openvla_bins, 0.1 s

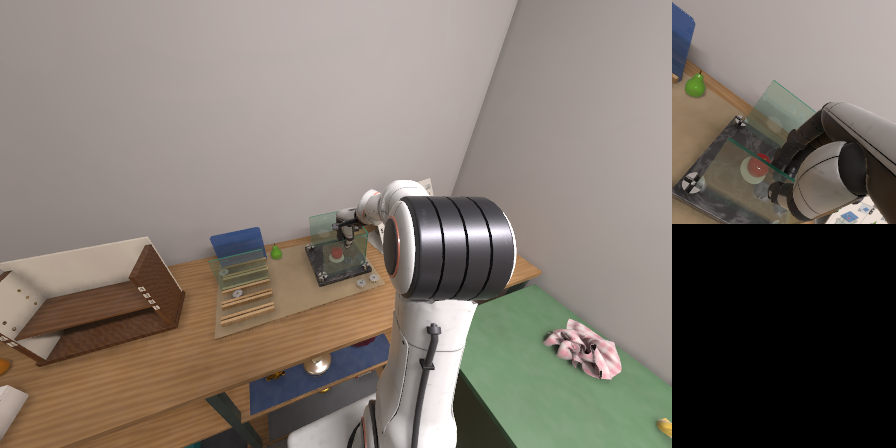R 37 70 890, -3 76 65, -34 -62 71, 7, tips 21 52 177, 34 79 178, 9 80 178, -14 61 79, -31 59 72. Base. Camera 791, 0 -81 -59

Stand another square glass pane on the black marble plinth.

120 120 120 128 128 128 45 128 129 128 128 128 128 128 128 128 128 126 134 129 126 132 128 128 128
